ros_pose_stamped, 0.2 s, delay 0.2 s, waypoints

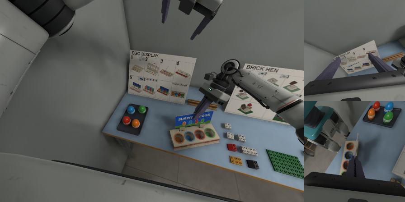R 450 -153 112, -44 34 -83, 89 32 -34, 2. L 602 -5 450, 71 12 -70, -18 -92 -34, 112. Base. Head 10 50. Camera 146 14 560, 63 11 -77, 18 -98 0
right_pose: {position: {x: 0.4504, y: -0.1535, z: 0.1118}, orientation: {x: -0.585, y: -0.758, z: 0.002, w: 0.289}}
right_gripper: {position: 0.0023}
left_pose: {position: {x: 0.6023, y: -0.0053, z: 0.4503}, orientation: {x: -0.909, y: 0.148, z: -0.368, w: 0.126}}
left_gripper: {position: 0.1122}
base: {forward: 0.0000, left: 0.0000, turn_left: 0.000}
head: {pan: 0.180, tilt: 0.875}

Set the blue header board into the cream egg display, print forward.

right_pose: {position: {x: 0.4539, y: -0.1534, z: 0.1036}, orientation: {x: -0.585, y: -0.759, z: -0.001, w: 0.285}}
right_gripper: {position: 0.0026}
left_pose: {position: {x: 0.6026, y: -0.0053, z: 0.4504}, orientation: {x: -0.911, y: 0.151, z: -0.365, w: 0.122}}
base: {forward: -0.0002, left: 0.0000, turn_left: 0.000}
head: {pan: 0.180, tilt: 0.873}
